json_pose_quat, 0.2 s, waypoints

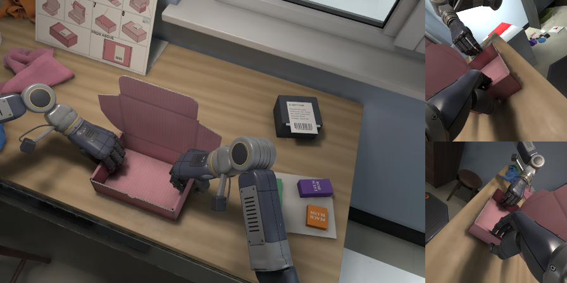R 456 -85 85, 1 2 -100, -5 100 2, 23, tips 15 28 124, 21 67 125, 4 66 125, -12 66 122, -28 69 110. L 446 147 29, 1 -15 -99, -4 99 -15, 5, tips 15 -39 123, 19 -58 124, 4 -59 123, -12 -61 120, -28 -61 109. Base. Camera 122 -223 807, 55 16 -82, 38 -92 8
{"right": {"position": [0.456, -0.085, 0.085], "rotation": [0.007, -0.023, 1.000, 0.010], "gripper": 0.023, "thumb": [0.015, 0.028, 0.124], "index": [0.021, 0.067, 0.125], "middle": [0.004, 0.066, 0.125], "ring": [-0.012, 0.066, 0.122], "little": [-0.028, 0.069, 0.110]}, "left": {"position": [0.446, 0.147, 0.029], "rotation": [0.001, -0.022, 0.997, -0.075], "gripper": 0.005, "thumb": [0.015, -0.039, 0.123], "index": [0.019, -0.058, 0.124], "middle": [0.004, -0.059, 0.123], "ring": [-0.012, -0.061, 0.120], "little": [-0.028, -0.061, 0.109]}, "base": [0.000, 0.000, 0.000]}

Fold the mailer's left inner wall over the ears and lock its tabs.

{"right": {"position": [0.456, -0.085, 0.074], "rotation": [0.000, -0.025, 1.000, 0.001], "gripper": 0.032, "index": [0.021, 0.066, 0.125], "middle": [0.003, 0.084, 0.131], "ring": [-0.012, 0.067, 0.122]}, "left": {"position": [0.448, 0.142, 0.028], "rotation": [-0.002, -0.023, 0.999, -0.023], "gripper": 0.008, "thumb": [0.015, -0.037, 0.123], "index": [0.019, -0.061, 0.124], "middle": [0.004, -0.062, 0.123], "ring": [-0.012, -0.065, 0.120], "little": [-0.028, -0.063, 0.109]}}
